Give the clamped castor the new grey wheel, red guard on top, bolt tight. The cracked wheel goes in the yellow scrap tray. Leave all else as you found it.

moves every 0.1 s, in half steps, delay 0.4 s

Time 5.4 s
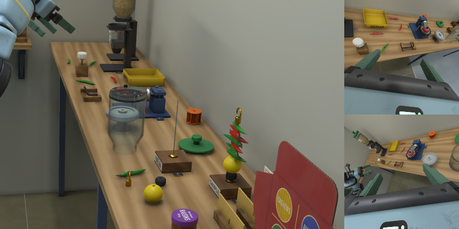C519 R428575645540555573566538435110e406587541 L399610759577561482485490402110e314630805

hold
B502499494
B506496479
B511492461
B514489450
B514489450
B511491459
B506495477
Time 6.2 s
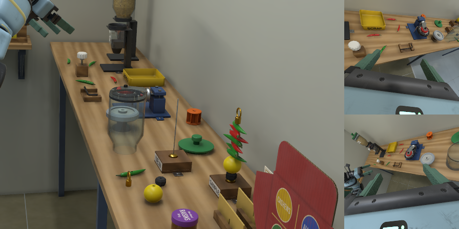C519 R430575636546555570561538430110e402587536 L410610752576560476477490403110e325630805

hold
hold
hold
hold
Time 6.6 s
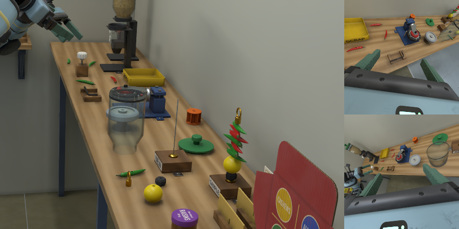C519 R433575624553555565553538424110e392587525 L425610741573561468467490406110e349630802

hold
hold
hold
hold
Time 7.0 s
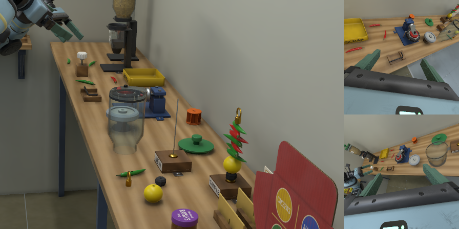C519 R432575625553555565554538425110e392587526 L424610741573561468468490406110e348630802

R504500498501500502500
R507498496504502503500
R511496494505504504500
R515496490506504503500
R518496488507506505500
R523494487509508509500
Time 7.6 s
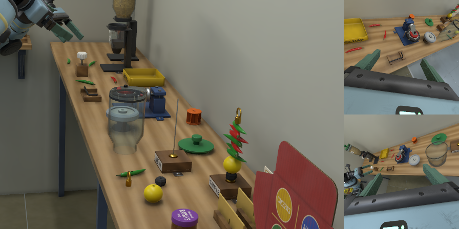C519 R433575624552555565553539425110e392588526 L424610741573561468468490406110e348630802

R529494486512508509500
R533496484513508511500
R536496483514508513500e514524504 Le500502500
R538498482515510515500e516526505
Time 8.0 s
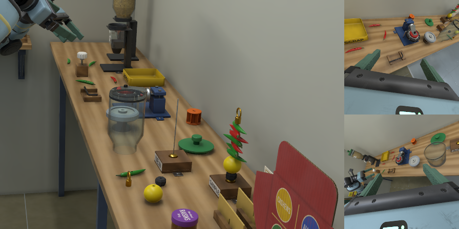C519 R437574622553553566547546425110e394591526 L424610741573561468468490406110e348630802

R543500483515510515500e524526507
R547506486514510517500e528526510
R546508488514508517500e531526515
R548512492513508520500e531524515
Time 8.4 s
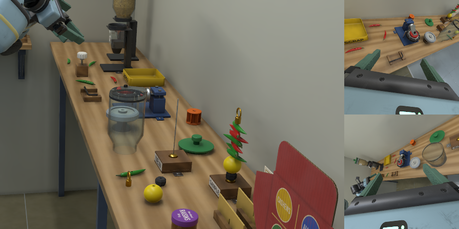C519 R446573618552551568536559428110e396596526 L424610741573561468468490406110e348630802

R551516497512508521500e531520515
R554518502509508520500e538520520
R554522507509508520500
R553524514507506521500
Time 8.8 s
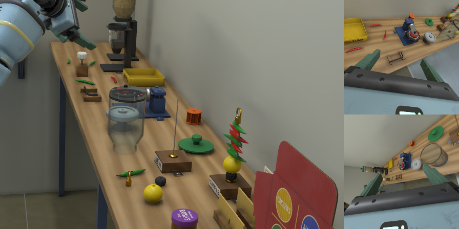C519 R455575616549551570524570432110e403602529 L424610741573561468468490406110e348630802

R553528521504506523500e547508531
R551528527501506522500e545500532
R551530534502506524500e543498533
R548532546503508530500e551496543
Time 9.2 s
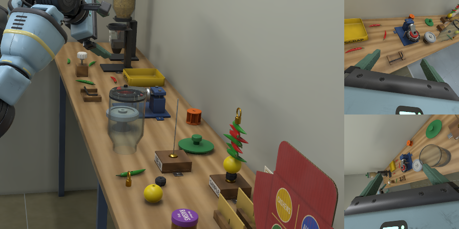C519 R467580617544554571509577436110e412606534 L424610741573561468468490406110e348630802

R547532565504510541500e565494560
R541530583506510552500e575490578
R529526594506512556500e572488586
R517522598502514554500e560488584
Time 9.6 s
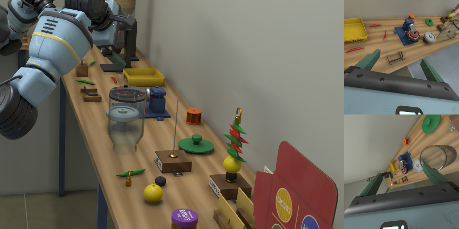C519 R478587625536561570490577437110e423606542 L424610741573561468468490406110e348630802

R508520598497516552500e552482586
R502520595492516548500e545476587
R496518593487516543500e538472586
R491516587484516538500e532466583
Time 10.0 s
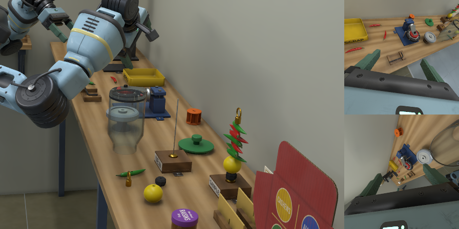C519 R485593648513571569451565443110e438603560 L424610741573561468468490406110e348630802

R488514582482516533500e525464582
R484512575480518529500e518464579
R483508569479518525500e511464574 Le497498499
R483510560479518520500e507470571
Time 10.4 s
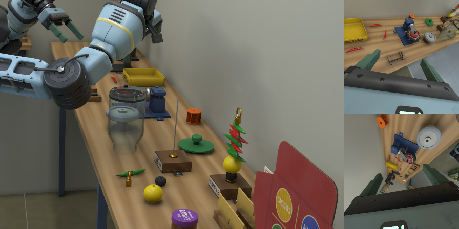C519 R484597665499579562428542445110e447597579 L424610741573561468468490406110e348630802

R483506553479518516500e502468563
R484510545480518513500e500472555
R485504540482516510500e497474552
R488502532483514507500e495474544
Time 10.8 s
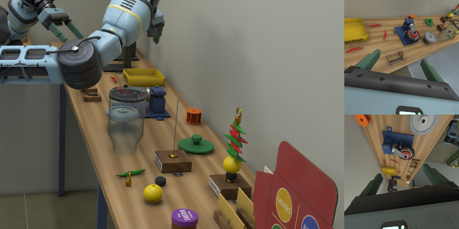C519 R480599681490586549415519451110e450589596 L424609741573561468468490406110e348629802

R489504526485514506500e493480533
R491500521490512503500 Le500498500
R493502516492508502500
R496504509495504503500
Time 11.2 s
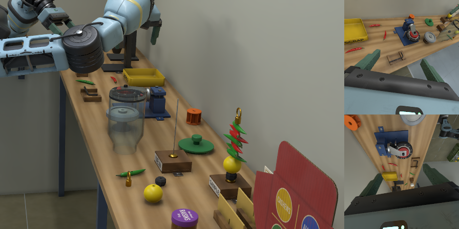C519 R477601689488592538408504460110e449584608 L424610741573561468468490406110e348630802

R498496505498502501500
hold
R500500500
hold
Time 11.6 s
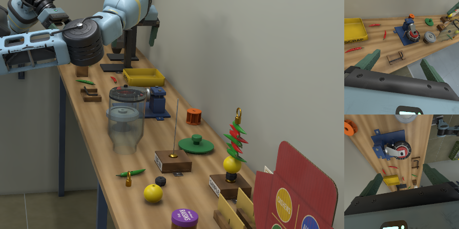C519 R476601693488594532406500466110e449582613 L424610741573561468468490406110e348630802

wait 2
L502502499503502501500
L503506496505504502500
L505510493510506501500
L508514489515510503500
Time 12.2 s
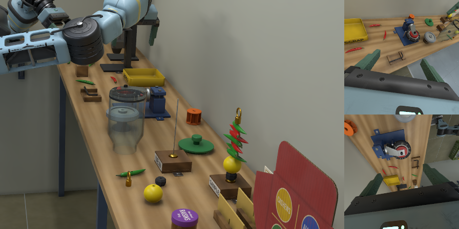C519 R476601693489594532406500467110e449581613 L424610741573561468468490406110e348630802

L509518484521516505500
L511522483525518504500
L510526481530520504500e535484497
L510528481532524505500e535476497
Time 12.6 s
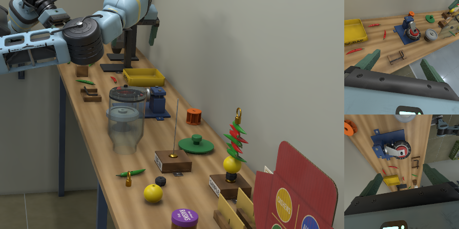C519 R476601693489594532406500467110e449581613 L425612739570565470462498408110e351629802

L511530483538526507500e539474497
L510530485541526507500e545472491
L508530486541526507500e542470493
L508528489542526506500e541468491
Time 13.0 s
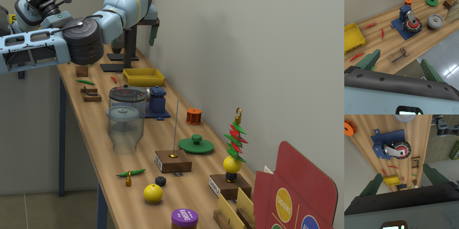C519 R476601693489594532406500467110e449581613 L428618735562574475446518417110e359625800

L507524496543526508500e539466492
L507522501541524507500e535466490
Re499494498 L505520502539522508500e532466492
L503516505536520508500e526468493
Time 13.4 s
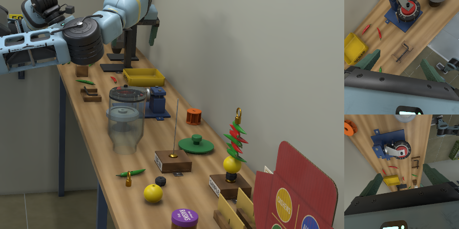C519 R476601693489594532406500467110e449581613 L430625732555583489430538439110e368619798

L502512508531516506500e519472494
L502510508523512505500e515478494
L502506508519508506500e513482495
L503502505513506502500e509488495
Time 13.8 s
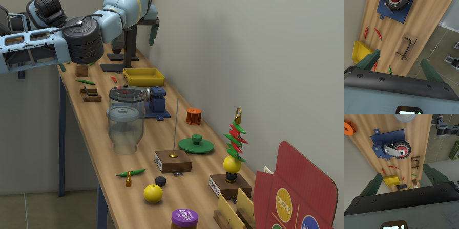C519 R476601693489594532406500467110e448581613 L431629733550586506420548464110e375611796

hold
L500500500503500501500
hold
hold
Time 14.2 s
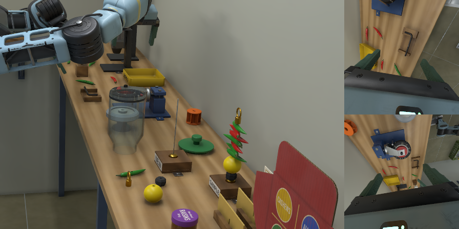C519 R476601693489594532406500467110e448581613 L431630734548587514417550475110e378608795

hold
R500514500 L497518499e490496510
R500528500500498500477 L495536498497502499465e482496510
R499534498 L495542498e482506510
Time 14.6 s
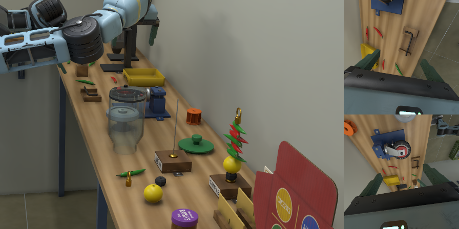C519 R476601693489594532406500467110e449581613 L431630734548587515417550476110e379607795

R497534499500498500460 L495542498500502500460
R497538499500498500467 L496536497500502500460
R499536498500498500460 L497526499498500501460
R499528498500498500460 L498514501500500500460
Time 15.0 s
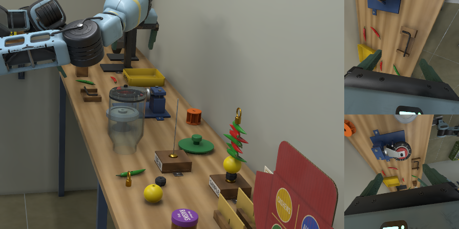C519 R475607693488594532406500466086e449584611 L430637734548587513417550476082e376607797

R500520500500498500470 L500504500500500500471
R500510500
L500500500
hold
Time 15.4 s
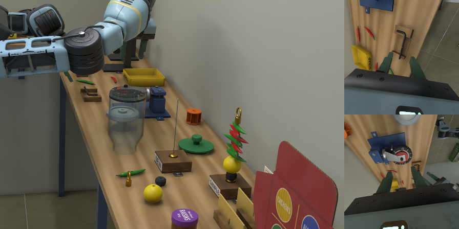C519 R475613693488594532407500464028e450588609 L430642734548587513417550477024e375610797

hold
L507512501
L515526503
L519534506
L521536505
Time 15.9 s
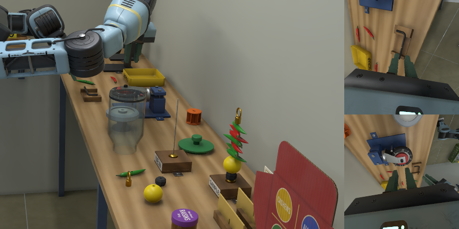C519 R475614693488594532407500464020e450589609 L430642734548587513417550476017e375611797

L521536505
L519534506500500500497
L515526503
L510520501
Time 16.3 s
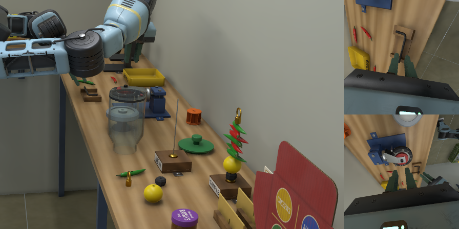C519 R475614693488594532407500464020e450589609 L434650735548587513416550476017e374614797

L505510502
hold
hold
L500500500500498500486
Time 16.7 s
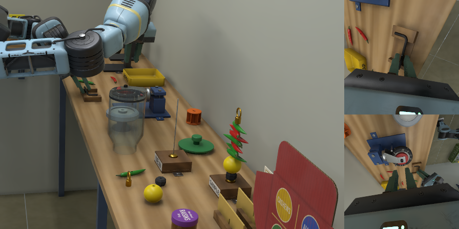C519 R475614693488594532407500464020e450589609 L437655735548587513416550476014e374617796

hold
hold
hold
hold
hold
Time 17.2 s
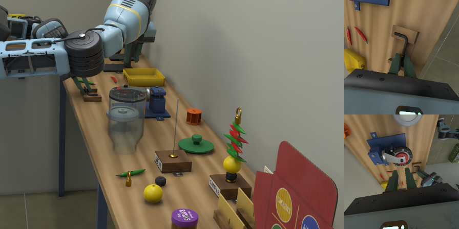C519 R475614693488594532407500464020e450589609 L437655736548587513417550476014e374617796

hold
hold
hold
hold
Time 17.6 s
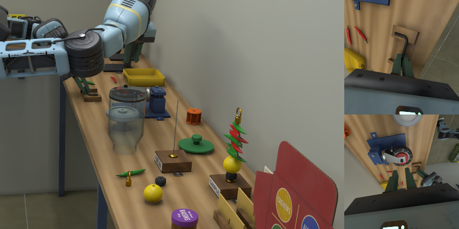C519 R475614693488594532407500464020e450589609 L437655736548587514417550476005e374617796

L501466497496498500500
L503436494493494504500
L507438487484488509500
L510458481477482513500
L512468475471476518500e526486486
L515470469466472521500e526488486
L518466463456466524500
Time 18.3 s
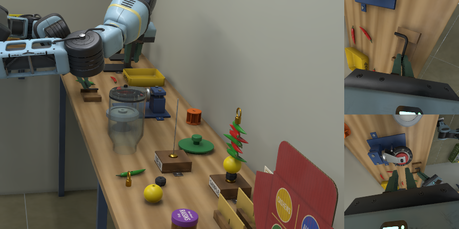C519 R475614693488594532407500464020e450589609 L438647735546588511417547471005e377613795

L521462459451462527500
L523460455449462528500
L522460453449460528500
L524458453449460528500
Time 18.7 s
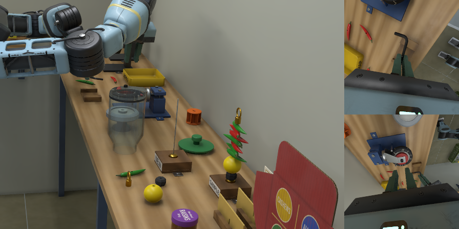C519 R475614693488594532407500464020e450589609 L441638727529595493421520442005e383611791

L525458454450460530500
L528464455450460530500
L528472455451460527500
L528482455449460528500
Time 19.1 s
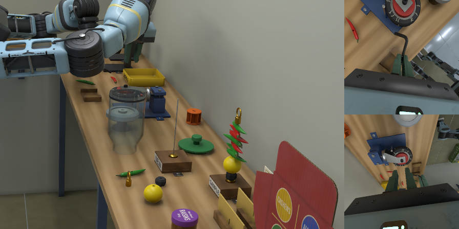C519 R475614693488594532407500464020e450589609 L445630718516593466439482423005e388613787

L531492456449460528500
L531506458453464526500
L529514461458466523500
L522514470467472518500
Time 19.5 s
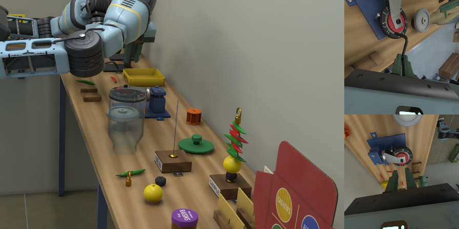C519 R475614693488594532407500464020e450589609 L452623707511575434477438425005e390619783

L516510480475480513500
L509504491488490507500
hold
hold
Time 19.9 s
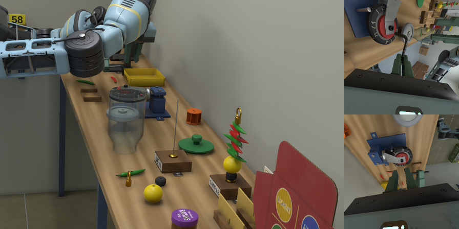C519 R475614693488594532407500464020e450589609 L458625699518554418507416447005e388629781

hold
hold
L501504497
L503508496
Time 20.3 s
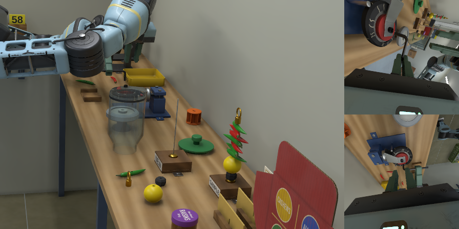C519 R475614693488594532407500464020e450589609 L459626698521550416512413452005e387631780

L503512496499502498500
L503514496
L503514496502502499500
L503512494502498499500
L503506494500492500500
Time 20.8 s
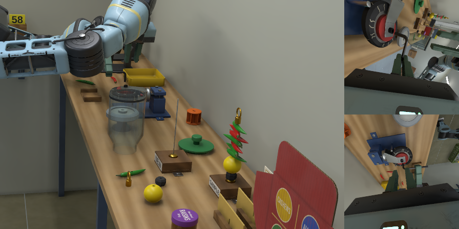C519 R475614693488594532407500464020e450589609 L459627697520549415511413452005e387632780

L502504495500488500500
L502506495500486500500
L503506494500484500500
L502502492501484502500
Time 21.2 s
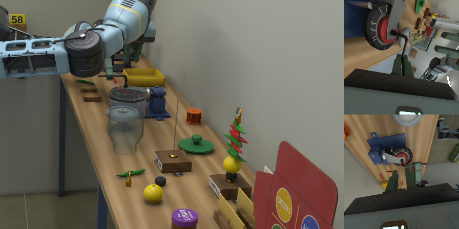C519 R475614693488594532407500464020e450589609 L460629696524550416512413452005e387633779

L502502495
L498504496498502501500
L498506501498512501500
L497506504499516503500
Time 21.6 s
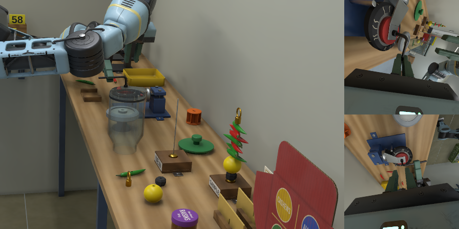C519 R475614693488594532407500464020e450589609 L461630695533550420517413453005e385633781

L497504504501516502500
L497502506501518502500
L498502508501518502500
L495504507500516500500
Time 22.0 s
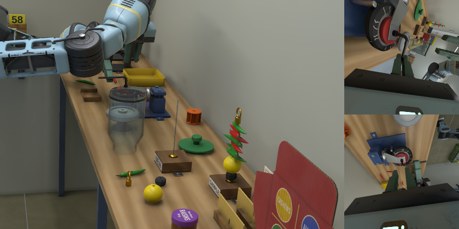C519 R475614693488594532407500464020e450589609 L460630695526549417513413452005e386634780

L496504505500510500500
L499502498501498502500
L500502496501492502500
L499504494500492500500
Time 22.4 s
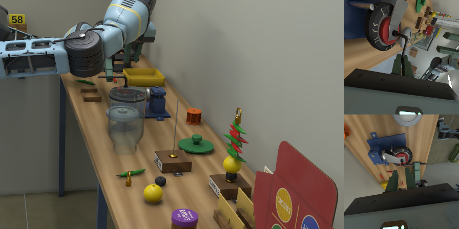C519 R475614693488594532407500464020e450589609 L460631697517549415507413451005e387633779

L500502496501494502500
L500504496501496502500
L501504497499496503500
L501504497499496503500
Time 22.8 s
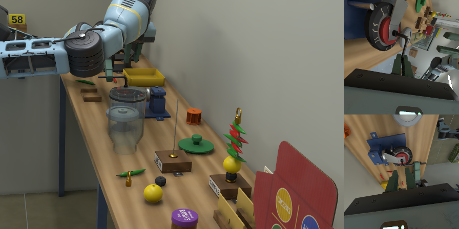C519 R475614693488594532407500464020e450589609 L460631696522549416510413451005e387633779

L501504497499496503500
L502504495501494502500
L502504495501494502500
L503504496499496503500
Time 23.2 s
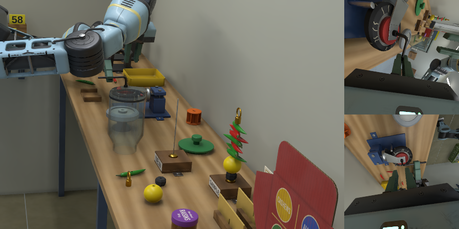C519 R475614693488594532407500464020e450589609 L460631696524550416511413452005e386633780

L503502496499496503500
L504504498499496503500
L504504498498494501500
L503504496500490500500
